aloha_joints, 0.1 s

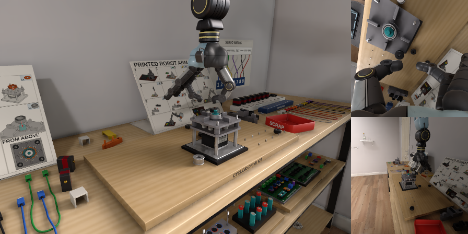R joints -33 59 -5 110 25 12 -24, 570 278 146, -1 1 -100, 87 50 0, 30, tips 0 -28 158, 30 125 157, 0 25 160, -30 125 157. Torso joints 858. Camera 73 726 293, 80 -53 -29, -55 -83 -1
[-0.573, 1.035, -0.093, 1.918, 0.437, 0.212, -0.427, 0.20, 0.000, -0.028, 0.158, 0.030, 0.125, 0.157, 0.000, 0.025, 0.160, -0.030, 0.125, 0.157, 0.858]

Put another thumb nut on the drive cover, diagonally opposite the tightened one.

[-0.490, 1.063, -0.022, 1.867, 0.251, 0.239, -0.655, 0.20, 0.000, -0.028, 0.158, 0.030, 0.125, 0.157, 0.000, 0.026, 0.160, -0.030, 0.125, 0.157, 0.858]
